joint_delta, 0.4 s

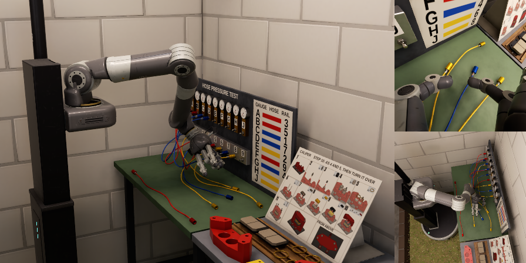R joints 37 76 44 115 79 -94 72, 596 -138 108, 38 -61 -70, -72 -67 19, 28, tips 0 -27 158, 30 125 157, 0 25 160, -30 124 157. Torso joints 988. Base. Camera -509 -1946 830, 47 85 -26, 88 -48 -1

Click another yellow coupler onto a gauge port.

R439515511391663460576501t500500500i500501500m500500500r500500499 T499 B500500500
